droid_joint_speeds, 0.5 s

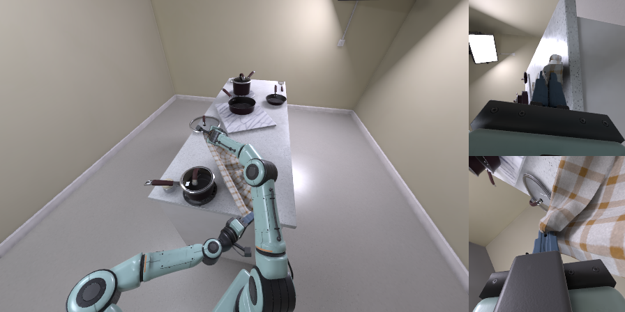R joints 39 38 31 61 -84 23 170, 631 -542 1070, 77 -43 -47, -15 60 -79, 3. L joints -6 76 56 122 4 -26 2, 157 -340 960, -7 -96 -27, 9 27 -96, 6. Torso joints 332. Camera 10 -61 1623, 48 -54 -69, -75 -67 0

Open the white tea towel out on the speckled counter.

[-0.45, -0.02, -0.86, 0.01, 0.49, -0.34, -0.01, 0.94, 0.06, 0.16, -0.01, -0.03, -0.12, -0.03, -0.01, 1.00, 0.000]
